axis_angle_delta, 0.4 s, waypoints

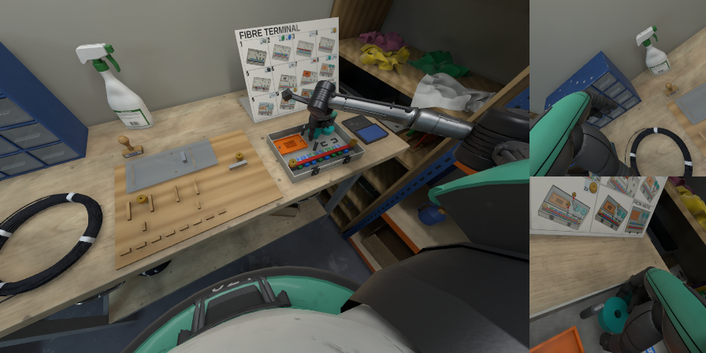R 529 -363 923, -1 -5 -100, 69 -72 3, 35, tips 15 12 125, 15 81 126, 6 43 73, -10 41 65, -21 40 59. L 361 378 1301, 0 -1 -100, -99 -16 0, 96, tips 15 12 123, 21 -106 124, 4 -106 125, -13 -107 122, -28 -104 102. Base. Head -18 52. Camera 95 -23 1364, 54 -19 -82, -30 -95 2

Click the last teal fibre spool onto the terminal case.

right position: 0.0 0.0 1.3; gripper: 3.5; thumb: 0.0 0.0 0.0; index: 0.0 0.0 0.0; ring: 0.0 0.0 0.0; little: 0.0 0.0 0.0
left position: 0.0 0.0 0.0
base: 0.0 0.0 0.0
